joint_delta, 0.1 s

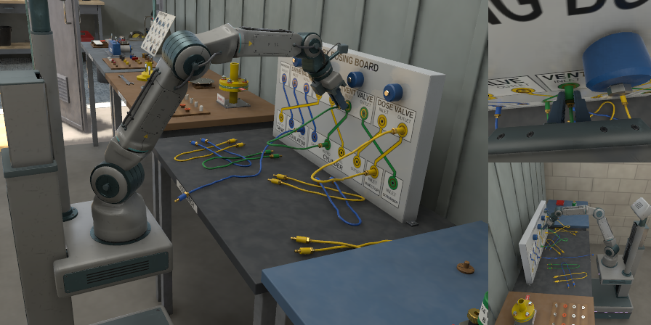R joints 40 25 46 76 -24 48 11, 710 -93 253, 63 -4 -78, -7 -100 0, 14. Torso joints 330. Base. Camera -190 -1175 604, 44 82 -37, 89 -46 4

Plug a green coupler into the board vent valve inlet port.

R497499496502497498507511 B500500500
